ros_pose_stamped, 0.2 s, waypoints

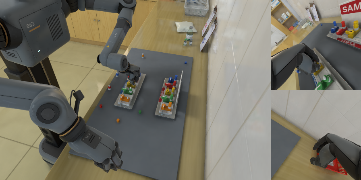R 611 -352 250, 1 1 -100, 100 3 1, 28, tips 17 24 123, 25 68 125, 6 69 124, -13 40 67. L 466 164 81, 2 3 -100, -8 -100 -3, 7, tips 17 -36 123, 25 -59 124, 6 -59 124, -14 -42 56. Base. Camera 786 -546 755, -29 66 -69, 92 40 0
right_pose: {position: {x: 0.6112, y: -0.3522, z: 0.2505}, orientation: {x: 0.696, y: 0.718, z: 0.005, w: 0.000}}
right_gripper: {position: 0.0276}
right_thumb: {thumb_x: 0.0167, thumb_y: 0.0245, thumb_z: 0.1233}
right_index: {index_x: 0.0255, index_y: 0.0684, index_z: 0.1251}
right_middle: {middle_x: 0.0056, middle_y: 0.0687, middle_z: 0.1245}
right_ring: {ring_x: -0.0131, ring_y: 0.0402, ring_z: 0.0665}
left_pose: {position: {x: 0.4658, y: 0.1636, z: 0.0810}, orientation: {x: -0.999, y: 0.042, z: -0.007, w: 0.013}}
left_gripper: {position: 0.0068}
left_thumb: {thumb_x: 0.0169, thumb_y: -0.0360, thumb_z: 0.1234}
left_index: {index_x: 0.0246, index_y: -0.0593, index_z: 0.1241}
left_middle: {middle_x: 0.0056, middle_y: -0.0593, middle_z: 0.1245}
left_ring: {ring_x: -0.0135, ring_y: -0.0424, ring_z: 0.0565}
base: {forward: 0.0000, left: 0.0000, turn_left: 0.000}

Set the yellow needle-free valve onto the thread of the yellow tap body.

right_pose: {position: {x: 0.6113, y: -0.3520, z: 0.2508}, orientation: {x: 0.696, y: 0.718, z: 0.005, w: 0.000}}
right_gripper: {position: 0.0277}
right_thumb: {thumb_x: 0.0166, thumb_y: 0.0245, thumb_z: 0.1232}
right_index: {index_x: 0.0254, index_y: 0.0685, index_z: 0.1250}
right_middle: {middle_x: 0.0056, middle_y: 0.0688, middle_z: 0.1244}
right_ring: {ring_x: -0.0133, ring_y: 0.0398, ring_z: 0.0663}
left_pose: {position: {x: 0.4660, y: 0.1635, z: 0.0778}, orientation: {x: -0.999, y: 0.042, z: -0.008, w: 0.013}}
left_gripper: {position: 0.0000}
left_thumb: {thumb_x: 0.0179, thumb_y: -0.0445, thumb_z: 0.1213}
left_index: {index_x: 0.0246, index_y: -0.0546, index_z: 0.1225}
left_middle: {middle_x: 0.0056, middle_y: -0.0550, middle_z: 0.1226}
left_ring: {ring_x: -0.0133, ring_y: -0.0416, ring_z: 0.0569}
base: {forward: 0.0001, left: 0.0000, turn_left: -0.001}
